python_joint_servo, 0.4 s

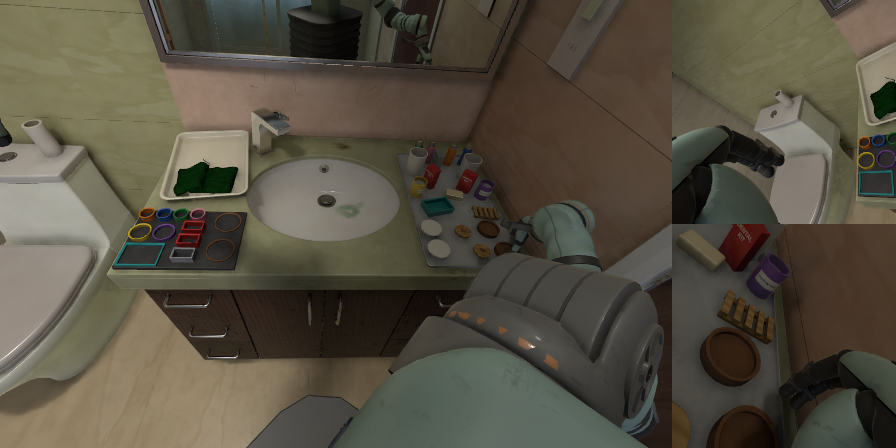R joints -30 27 62 99 53 -81 48, 59 -721 46, 1 0 -100, 22 -98 0, 69, tips 13 -2 105, 18 80 105, 4 80 105. L joints 139 40 -94 91 -107 91 -128, 466 -30 460, 0 0 -100, -100 0 0, 81, tips 13 10 103, 18 -89 104, 3 -90 105. Torso joints 275. Base. Head -46 45. Camera 95 -61 600, 42 -51 -75, -72 -69 7
right.servo_j([-0.524, 0.463, 1.080, 1.730, 0.930, -1.414, 0.834])
right.gripper.move(0.069)
right.move_thumb(0.013, -0.002, 0.105)
right.move_index(0.018, 0.080, 0.105)
right.move_middle(0.004, 0.080, 0.105)
left.servo_j([2.431, 0.699, -1.649, 1.591, -1.867, 1.582, -2.230])
left.gripper.move(0.081)
left.move_thumb(0.013, 0.010, 0.103)
left.move_index(0.018, -0.089, 0.104)
left.move_middle(0.003, -0.090, 0.105)
torso.move(0.275)
base.move(0.000, 0.000, 0.000)
head.move(-0.806, 0.784)

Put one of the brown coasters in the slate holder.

right.servo_j([-0.516, 0.445, 1.064, 1.710, 0.898, -1.371, 0.812])
right.move_thumb(0.013, -0.001, 0.104)
